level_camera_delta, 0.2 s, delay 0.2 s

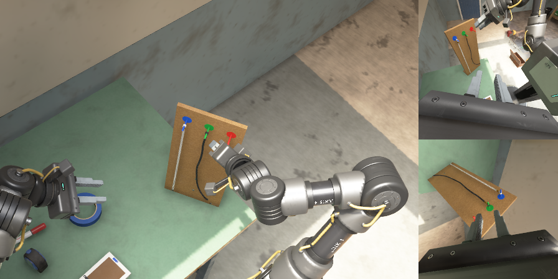R 189 1187 719, -27 62 74, -75 -62 24, 26. L -96 1119 544, 75 58 31, 27 17 -95, 28. Base. Camera 1698, 12 84 53, 99 -14 0

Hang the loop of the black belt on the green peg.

done
